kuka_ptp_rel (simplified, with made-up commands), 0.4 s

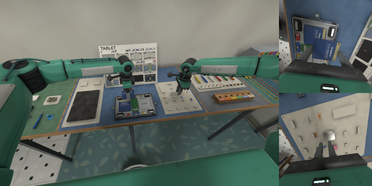R joints 104 54 -123 100 -85 68 -45, 581 -349 43, 0 0 -100, 100 -6 0, 18. L joints 91 15 -101 87 92 -80 -19, 598 -3 74, 0 1 -100, 100 0 0, 90. Torso joints 590. Base. Camera 132 -12 572, 67 -9 -74, -14 -99 0

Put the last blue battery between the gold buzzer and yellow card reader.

R: PTP_REL {A1 -0.48, A2 -0.15, A3 -0.14, A4 -0.15, A5 -0.29, A6 -0.49, A7 0.10}
L: PTP_REL {A1 -3.28, A2 -8.95, A3 -0.53, A4 -2.04, A5 -2.79, A6 1.24, A7 7.47}
L: GRIP(87.6)
SET_torso({t1 5.1})
